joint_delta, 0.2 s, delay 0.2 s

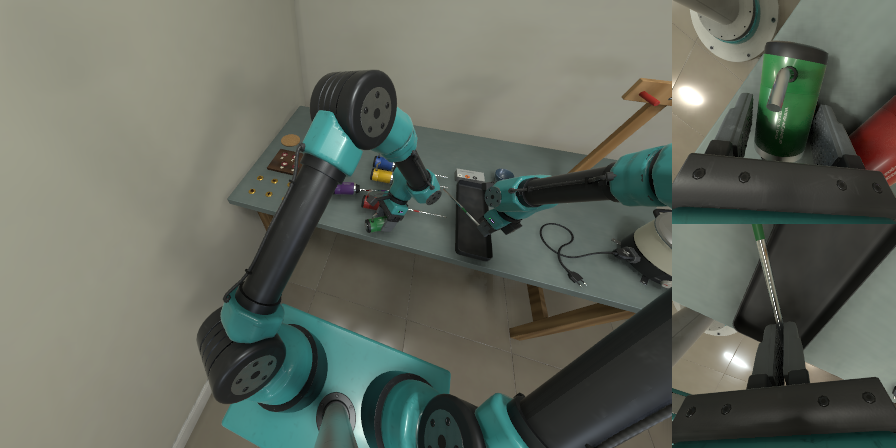R joints -1 31 118 -33 30 -16, 568 -280 896, 8 7 -99, 70 -72 0, 5. L joints -25 55 103 -20 58 166, 530 29 831, -35 19 -92, 82 53 -20, 58. Camera 37 25 1490, 53 20 -82, 35 -94 0

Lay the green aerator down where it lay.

R501503513427488827496 L500502501498497500478
